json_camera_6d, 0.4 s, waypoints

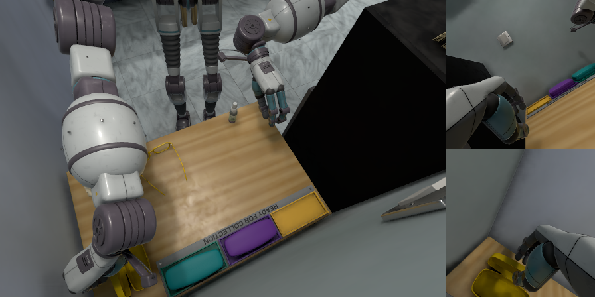R -275 290 571, -6 43 90, -88 40 -25, 25, tips 22 33 153, 34 78 155, 9 79 154. L 145 -99 730, 19 82 54, -39 -44 81, 32, tips 21 -32 153, 34 -84 155, 9 -84 154. Base. Camera 743, 6 -43 -90
{"right": {"position": [-0.275, 0.290, 0.571], "rotation": [0.471, 0.807, -0.356, -0.880, 0.401, -0.255], "gripper": 0.025, "thumb": [0.022, 0.033, 0.153], "index": [0.034, 0.078, 0.155], "middle": [0.009, 0.079, 0.154]}, "left": {"position": [0.145, -0.099, 0.730], "rotation": [-0.899, 0.367, -0.237, -0.392, -0.436, 0.810], "gripper": 0.032, "thumb": [0.021, -0.032, 0.153], "index": [0.034, -0.084, 0.155], "middle": [0.009, -0.084, 0.154]}, "base": [0.000, 0.000, 0.000]}

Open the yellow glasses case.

{"right": {"position": [-0.275, 0.290, 0.571], "rotation": [0.471, 0.807, -0.356, -0.880, 0.401, -0.255], "gripper": 0.001, "thumb": [0.022, 0.039, 0.153], "index": [0.034, 0.069, 0.155], "middle": [0.009, 0.071, 0.154]}, "left": {"position": [0.145, -0.099, 0.730], "rotation": [-0.899, 0.367, -0.237, -0.392, -0.436, 0.810], "gripper": 0.032, "thumb": [0.021, -0.032, 0.153], "index": [0.035, -0.085, 0.155], "middle": [0.009, -0.084, 0.154]}, "base": [0.000, 0.000, 0.000]}
